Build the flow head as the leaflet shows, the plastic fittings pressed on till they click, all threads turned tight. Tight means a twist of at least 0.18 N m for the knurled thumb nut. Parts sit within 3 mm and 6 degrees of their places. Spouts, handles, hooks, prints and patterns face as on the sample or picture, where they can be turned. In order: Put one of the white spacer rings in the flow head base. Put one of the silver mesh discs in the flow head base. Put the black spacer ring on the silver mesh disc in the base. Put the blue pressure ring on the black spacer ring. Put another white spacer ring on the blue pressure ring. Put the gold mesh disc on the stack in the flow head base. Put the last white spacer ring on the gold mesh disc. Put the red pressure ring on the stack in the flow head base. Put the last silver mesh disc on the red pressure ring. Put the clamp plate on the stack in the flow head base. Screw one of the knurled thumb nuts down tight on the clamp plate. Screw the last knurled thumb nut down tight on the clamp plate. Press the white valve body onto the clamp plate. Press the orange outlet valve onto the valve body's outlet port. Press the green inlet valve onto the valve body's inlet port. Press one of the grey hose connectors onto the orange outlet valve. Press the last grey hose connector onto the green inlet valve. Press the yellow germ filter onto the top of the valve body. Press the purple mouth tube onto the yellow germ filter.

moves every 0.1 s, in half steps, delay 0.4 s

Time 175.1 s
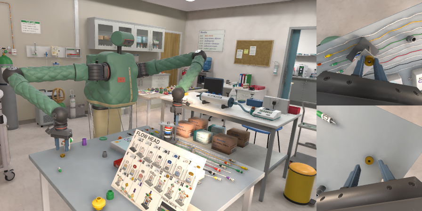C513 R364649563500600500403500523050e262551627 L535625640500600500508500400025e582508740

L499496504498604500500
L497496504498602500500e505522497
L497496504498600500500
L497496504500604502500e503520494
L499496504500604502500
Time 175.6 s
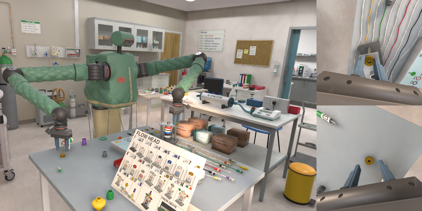C513 R363649563500600500403500523050e262551627 L535625640500600500422500437025e584512742

L499496504500604502500e503520494
L499496504500602502500
L497496504500602502500e503520494
L497496504500600502500
L497496504500602502500e501516494
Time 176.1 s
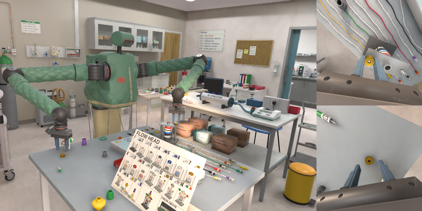C513 R363649563500600500403501523050e262551627 L535625640500600500404500527025e585516743

L499496504500602502500
L499498504500604500500e500518490
L499498504502602500500
L497498504502600500500e500516490
L497498504502600500500
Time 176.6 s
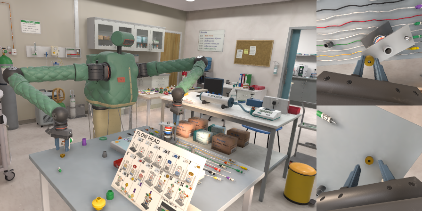C513 R364649563500600500403500523050e262551627 L535625640500600500457500590025e586519744

L497498504502602500500e500514490
L499498504502602500500
L499498504500604500500e498510489
L499498504500604500500
L499498504500602500500e498510489
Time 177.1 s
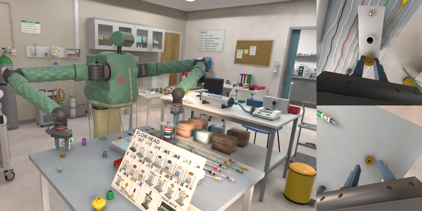C513 R364649563500600500403500523050e262551627 L535625640500600499557500582025e587523745

L499498504500596498500
L497498504500558498500
hold
hold
L499498504500500498500
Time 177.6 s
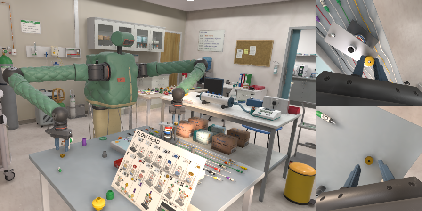C513 R363649563500600500403500523050e262551627 L535625640500600500600500499025e588524746

hold
hold
L499498504500500500500
hold
hold
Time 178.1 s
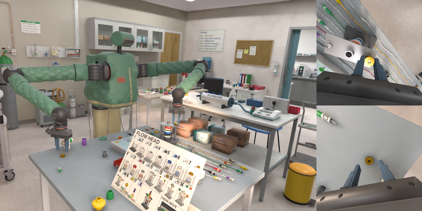C513 R363649563500600500403501523050e262551627 L535625640499600500598500481025e588525746

hold
L499498504500482500511
L499498504500462498500
L499496504500432498500e495498485
L500496502500406500500e493494482
L500498502500394500500
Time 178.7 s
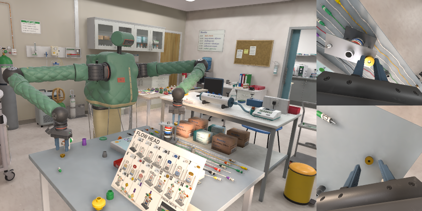C513 R363649563500600500403500523050e262551627 L535625640499600500598501481025e588525746

L500498502500392500500e495500485
L501498504500396500500e494496487
L501496504500394500500
L499496504500392500500e496496489
L500498502500394500500
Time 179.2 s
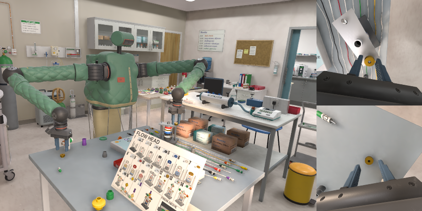C513 R363649563500600500403501523050e262551627 L534625640500600500584500555036e588524745

L500498502500394500500e493496482
L500498502500394500500
L500496502500396500500e493490484
L501498504500392500500
L501496504500392500500e493492484
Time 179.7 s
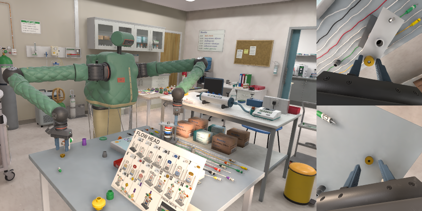C513 R363649563500600500403501523050e262551627 L534625640500600500510500600036e587522745

L501498504500392500500
L500496502500392500500e493492484
L500498502500394500500
L500496502500394500500e493490484
L499498504500394500500
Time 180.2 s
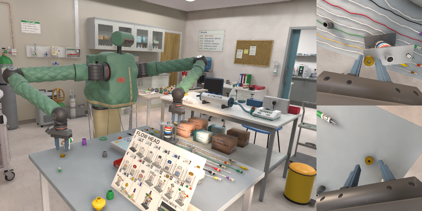C513 R363649563500600500403501523050e262551627 L534625640500600500422500562036e586518744

L499496504500396500500e491488484
L499498504500392500500
L500496502500392500500e491492482
L501498504500392500500
L501498504500394500500e489488482
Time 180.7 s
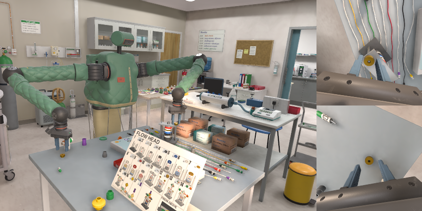C513 R363649563500600500403501523050e262550627 L534625640500600500409500459036e585515743

L499498504500396500500
L500496502500394500500e488486479
L500496502500392500500
L500496502500394500500e488484479
L499498504500400500500
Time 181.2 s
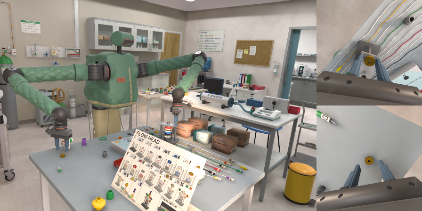C513 R363649563500600500403500523050e262551627 L535625640500600500485500401036e583510741

L502496502498438500500
L501498504
L499498504500498500500
L499498504500500500477
hold
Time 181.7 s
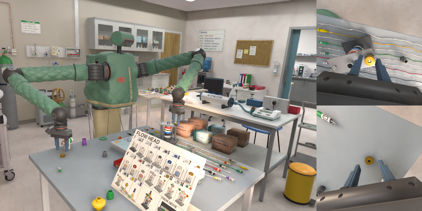C513 R363649563500600500403501523050e262551627 L534625640500600500571500430036e580505739

hold
hold
hold
hold
L499498504500544500500e500514490
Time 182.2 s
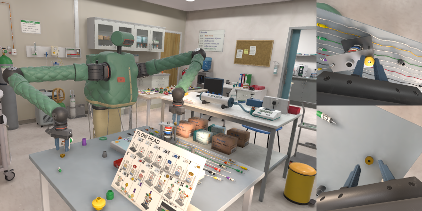C513 R364649563500600500403500523050e262551627 L535625640500600500574500433025e580504739

L499498504500586500500
L499498504500602500500e507528495
L499498504500604500500
L497498504500602500500e505528493
L497498504500602500500
L497498504500604500500e505526493
L499498504500604500500
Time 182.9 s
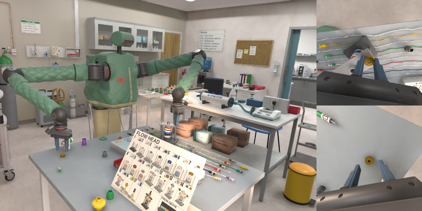C513 R363649563500600500403500523050e262551627 L535625640500600500532500405025e582507740

L499498504500604500500e503522492
L499498504498604500500
L497498504498604500500e503520494
L497498504500602500500
L497498504500602500500e502522490
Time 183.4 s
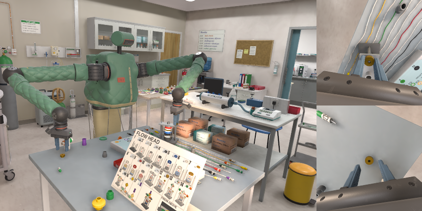C513 R364649563500600500403501523050e262551627 L535625640500600500450500414025e584512742

L497498504498604500500e501520492
L499498504500604500500
L499498504500602500500e501520492
L499498504500602500500
L499498504500602500500e500516490
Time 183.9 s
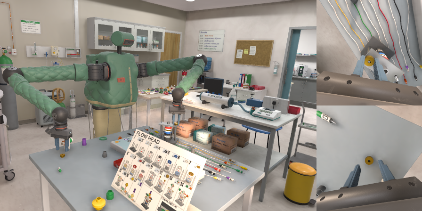C513 R363649563500600500403501523050e262551627 L535625640500600500400500492025e585516743

L499498504500602502500
L499498504500604502500e501514494
L499498504500602500500
L497498504500604500500e500518490
L497498504500604502500
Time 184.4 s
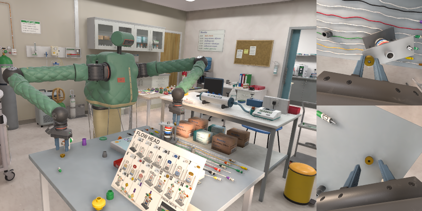C513 R363649563500600500403501523050e262551627 L535625640500600500444500583025e586520744

L499498504500604502500e501516494
L499498504500600500500
L499498504500600500500e499512492
L497498504500604500500
L497498504500598500500e498516487
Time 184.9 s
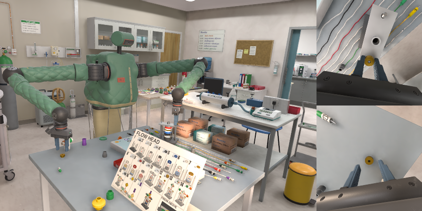C513 R364649563500600500403500523050e262551627 L535625640500600500537500593025e587523745

L499498504500474500500e496502487
hold
hold
hold
hold
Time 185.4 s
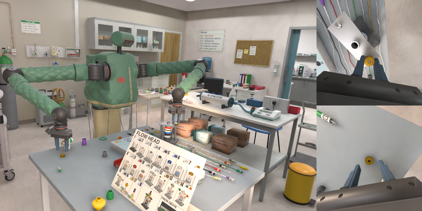C513 R364649563500600500403500523050e262551627 L535625640500600500596500526025e588525746

L499498504500512500500
L499498504500524500500
L499498504500520500500
L499498504500510500500
hold
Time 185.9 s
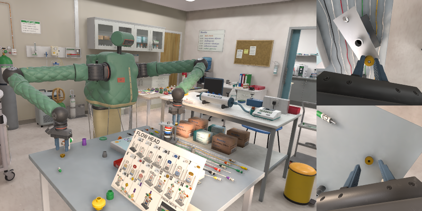C513 R363649563500600500403501523050e262551627 L535625640500600500586500552025e588524746

hold
R500508502500500500493
R500520502
R500528502
R500530502
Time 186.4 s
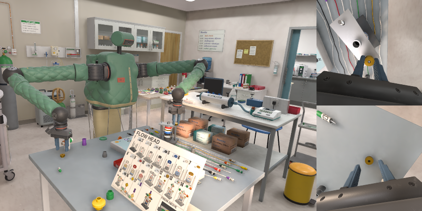C513 R363649563500600500403501523050e262551627 L535625640500600500591500542025e588524746

R500524502
R500514502
hold
hold
R499496504500500500477
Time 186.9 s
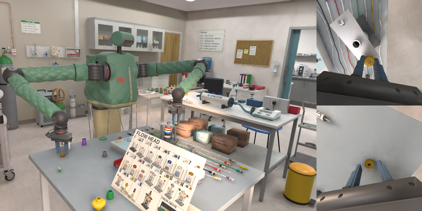C513 R363656563500600500403500523043e264550625 L535625640500600500591500542025e588524746

hold
hold
hold
R502496502498500500492
hold
